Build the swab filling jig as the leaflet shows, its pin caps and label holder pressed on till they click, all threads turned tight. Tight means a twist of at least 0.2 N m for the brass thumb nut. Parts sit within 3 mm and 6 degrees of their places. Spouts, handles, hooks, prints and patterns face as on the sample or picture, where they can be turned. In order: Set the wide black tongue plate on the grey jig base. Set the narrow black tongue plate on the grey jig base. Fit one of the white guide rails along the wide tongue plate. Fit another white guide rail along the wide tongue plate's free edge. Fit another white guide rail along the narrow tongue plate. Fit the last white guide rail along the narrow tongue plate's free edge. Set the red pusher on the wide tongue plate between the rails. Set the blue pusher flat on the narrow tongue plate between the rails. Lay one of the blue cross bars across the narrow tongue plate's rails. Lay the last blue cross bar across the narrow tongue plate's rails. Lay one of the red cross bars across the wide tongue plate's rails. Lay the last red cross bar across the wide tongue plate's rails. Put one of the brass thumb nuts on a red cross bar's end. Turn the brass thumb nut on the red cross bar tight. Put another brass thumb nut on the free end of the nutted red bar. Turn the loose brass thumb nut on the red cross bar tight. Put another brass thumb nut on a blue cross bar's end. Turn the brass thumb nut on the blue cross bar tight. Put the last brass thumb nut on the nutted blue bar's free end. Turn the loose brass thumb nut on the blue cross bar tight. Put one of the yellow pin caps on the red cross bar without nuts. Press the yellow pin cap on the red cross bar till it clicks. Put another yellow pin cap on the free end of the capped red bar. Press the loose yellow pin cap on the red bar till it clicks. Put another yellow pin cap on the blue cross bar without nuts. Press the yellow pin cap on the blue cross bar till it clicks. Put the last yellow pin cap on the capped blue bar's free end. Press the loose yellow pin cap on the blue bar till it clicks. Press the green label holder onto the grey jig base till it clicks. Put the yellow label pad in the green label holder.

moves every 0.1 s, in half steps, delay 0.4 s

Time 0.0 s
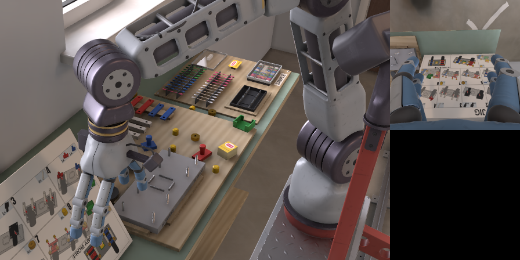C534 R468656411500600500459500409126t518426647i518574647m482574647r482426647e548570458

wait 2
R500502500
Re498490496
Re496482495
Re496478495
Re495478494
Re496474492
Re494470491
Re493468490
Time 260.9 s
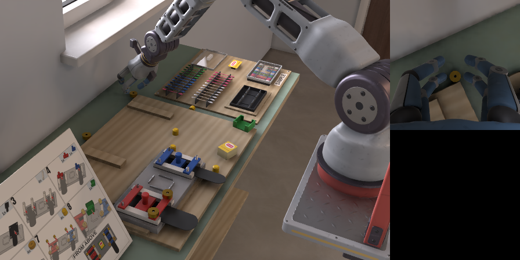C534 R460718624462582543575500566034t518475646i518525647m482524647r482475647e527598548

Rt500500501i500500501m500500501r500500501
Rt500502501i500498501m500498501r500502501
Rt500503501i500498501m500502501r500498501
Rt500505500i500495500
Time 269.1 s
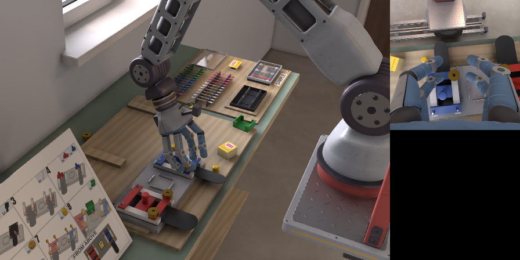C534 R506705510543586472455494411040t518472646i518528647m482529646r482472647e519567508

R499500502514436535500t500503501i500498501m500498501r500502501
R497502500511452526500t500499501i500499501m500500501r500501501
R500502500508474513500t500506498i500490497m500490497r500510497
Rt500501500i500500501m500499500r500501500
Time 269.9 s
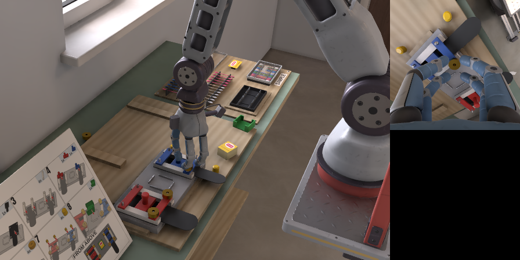C534 R504705512501600500545500411015t518483646i518515646m482516645r482485646e530552500

R500502500
R500506500
R499512502t500502500i500499500m500499500r500501500
R500518500t500503499i500495499m500495499r500504499
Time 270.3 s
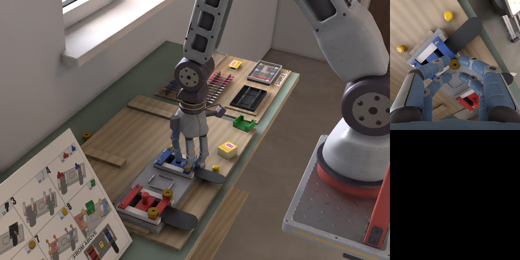C534 R504705512500600501545501411015t518484646i518515646m482516646r482485646e530552500

R500520500t500512495i500483493m500483493r500517493
R500518500t500501500i500499500m500499500r500501500
R499514502t500497502i500504502m500504502
R500508500i500509504
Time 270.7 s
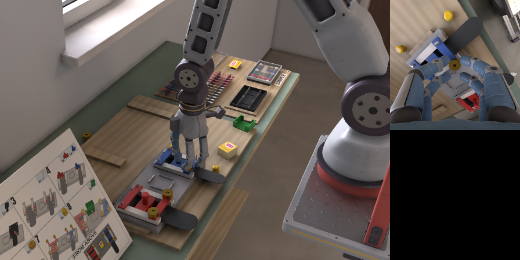C534 R504707512500600501545501411017t518484647i518517646m482517646r482483646e529553500

R500504500
Ri500501500
Rt500502500i500498500m500498500r500500501
Rt500506500i500495500m500495500r500504501
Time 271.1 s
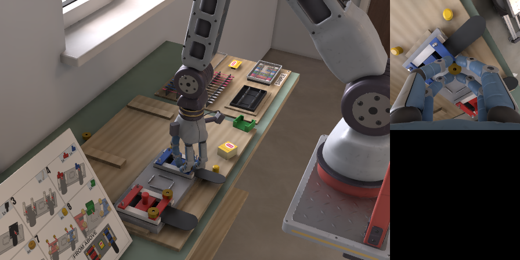C534 R504710512500600501545501411007t518488646i518511645m482511645r482489645e527556501

Ri500495500
Rt500506500i500495500m500495500r500506500
Rt500506500i500494500m500495500r500506500
Ri500494500m500495500r500506500
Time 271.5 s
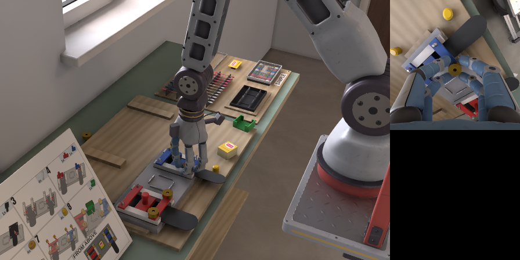C534 R504711512500600501545501411012t518486647i518514647m482514647r482485647e526556501

Rt500502499i500498499m500498499r500502499
Rt500516491i500478487m500479488r500521487
Rt500524484i500467477m500468478r500533477
Ri500469479r500531479
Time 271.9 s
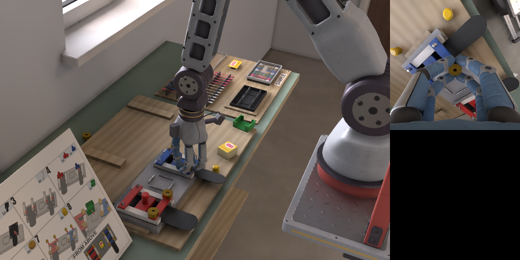C534 R504711512500600501545501411000t518493647i518509647m482508647r482492647e526556501

Rt500527482i500464474m500464474r500535474
Rt500530478i500459467m500459467r500540467
Rt499534473i500455460m500455460r500544460
Rt499537469i500452453m500452453r500547453
Rt499540464i500450446m500450446r500550446
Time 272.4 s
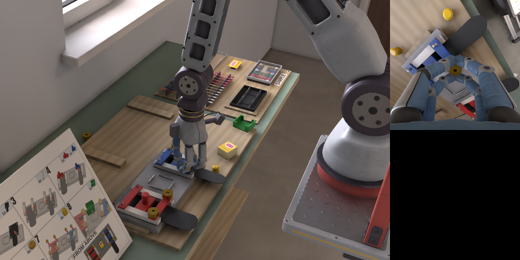C534 R504711512500600501545501411000t519496646i518505645m482505645r482496645e526556502

R500498500500508500500
R500498500499546502500t499536471i500453455m500453455r500546456
R498498499499586502500t500531477i500458465m500458465r500541465
R498500499500610500500t500526482i500463473m500463473r500536473
R498500499500614500500t500521488i500470481m500470481r500529481
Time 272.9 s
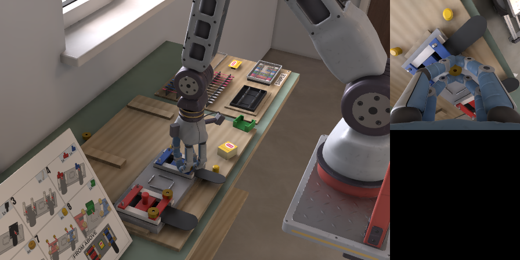C534 R504711512500600501545501411000t519497645i518505645m482505645r482496644e526556502

R500500500500614500500t499515492i500478488m500478488r500521488
R500498500500614500500i500479489m500479489r500520489
R500500500500614500500i500479488m500478488r500521488
R500500500500614500500t499515492i500480489m500479488r500520489
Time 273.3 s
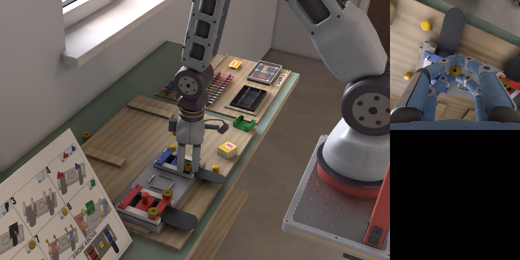C534 R504711512500600501486501401000t519496645i518505645m482505645r482496645e526556502

R500500500500616500500m500480489r500519490
R500500500499616502500t500514493i500481490
R500500500499614502500i500482490m500481490r500518490
R500500500500614500500
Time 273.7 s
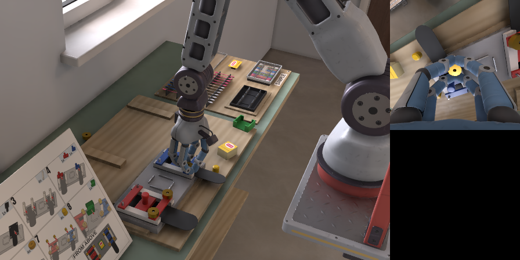C534 R504711512501600501419501442000t519495646i518505645m482506646r482496645e526556502

R500500500498614499500
R500500500500616500500t499513493i500482491m500482490
R500500500500616500500r500517491
R500500497500614500500
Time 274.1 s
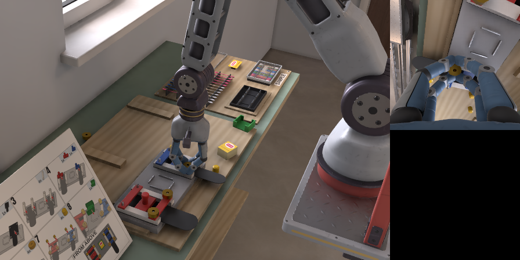C534 R504711512500600500402500519000t519495646i518505645m482506646r482495645e526556502

R500500500499614502500
R500500500500614500500
R500500500500614500500
R498500499500614500500i500483491
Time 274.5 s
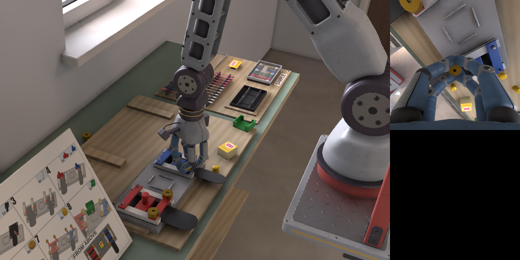C534 R504711512500600500447501585000t519495646i518505645m482506646r482495645e526556502

R498500499500616500500
R498500499500616500500
R500500500500614500500
R500500500500614500500m500482491
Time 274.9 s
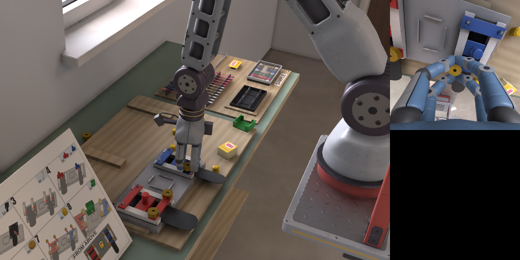C534 R504711512500600499525501597000t519495646i518505646m482506646r482495645e526556502

R498500499500614500500t500508496i500488494m500488494r500511494
R498500499500608500500t500499499i500499499m500499499r500500499
R500500500500570500500t500492501i500507501m500506501r500492501
R500500500500528500500i500508501m500507500r500492501
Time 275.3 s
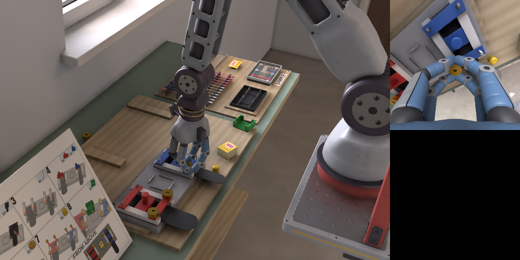C534 R504711512500600500588500548000t519495646i518505646m482506646r482495645e526556502

hold
Rt500498500i500505501
R500500500500492500500i500502500
R500498500500452500500r500499500
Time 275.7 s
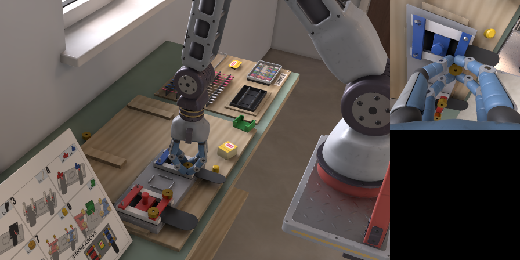C534 R504711512500600500599500489002t519490647i518508646m482509646r482491646e526556502

R500494500500406500500m500500501
R500494500502380501500
R500494500500376500500
R500496500500376500500
